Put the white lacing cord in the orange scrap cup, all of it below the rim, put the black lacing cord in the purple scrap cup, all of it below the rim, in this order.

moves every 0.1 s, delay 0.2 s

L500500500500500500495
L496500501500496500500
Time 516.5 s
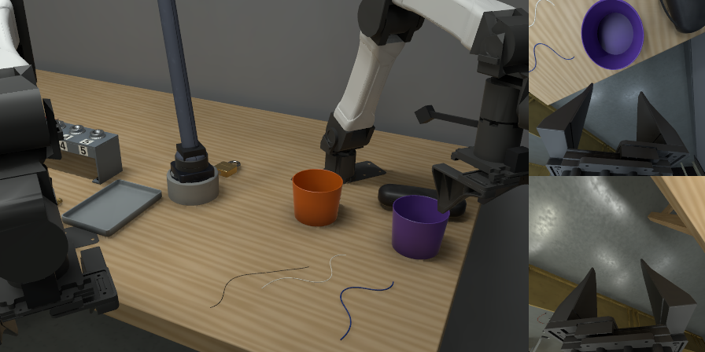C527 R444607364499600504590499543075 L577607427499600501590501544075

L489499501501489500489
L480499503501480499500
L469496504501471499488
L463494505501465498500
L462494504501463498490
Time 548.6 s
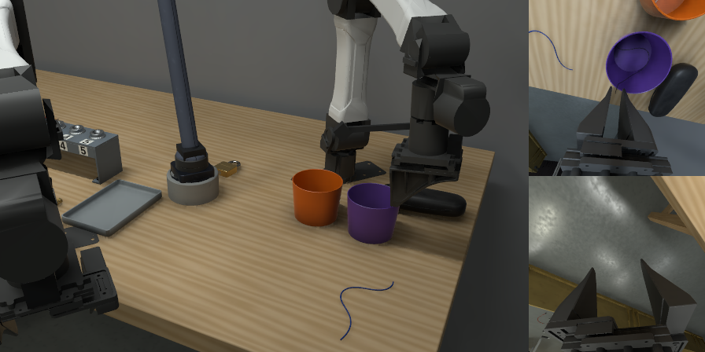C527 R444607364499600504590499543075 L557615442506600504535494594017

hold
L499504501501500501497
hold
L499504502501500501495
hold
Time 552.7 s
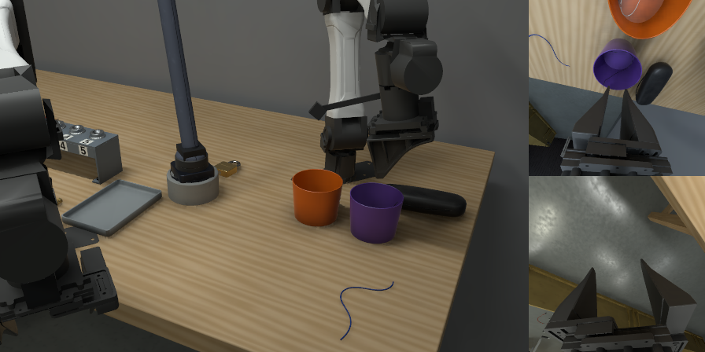C527 R444607364499600504590499543075 L553606451521598498535494593024

L506512493491530495497
L506513492490534492500
L506513491490534490500
L505513490492527491500
L504515491495519494500
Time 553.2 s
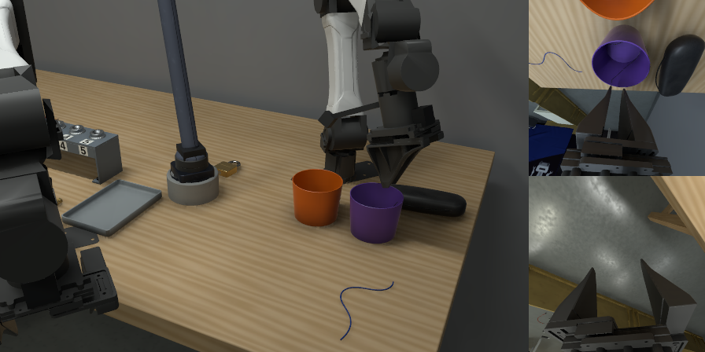C527 R444607364499600504590499543075 L556611447524594477570500571018

L504515493497510497500
L503514495
L501509497
hold
L500504500501501500500
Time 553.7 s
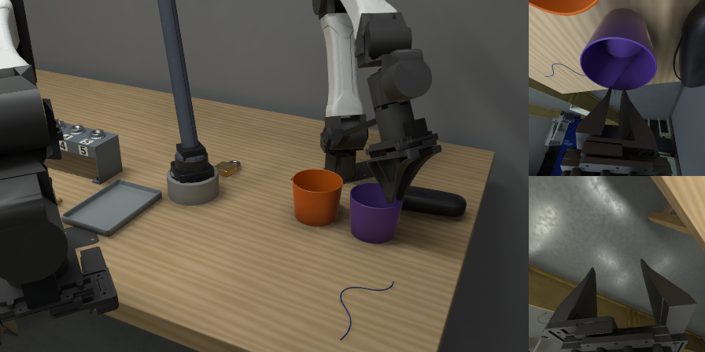C527 R444607364499600504590499543075 L558616443525590465584498555018

hold
L500504501501501500496
L501505500
L502506499501500500495
L501506499
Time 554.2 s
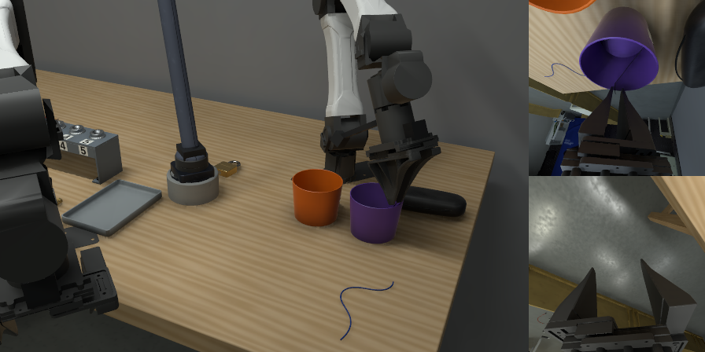C527 R444607364499600504590499543075 L558616443525590465584498554014

hold
hold
hold
hold
L500505503502500501492
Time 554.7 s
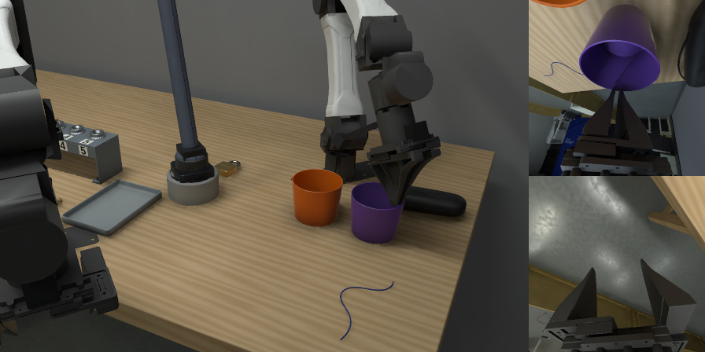C527 R444607364499600504590499543075 L558617442525590464584498554008

hold
hold
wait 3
L496504505501505500500
L493504507499511499500
L492509506497516499500
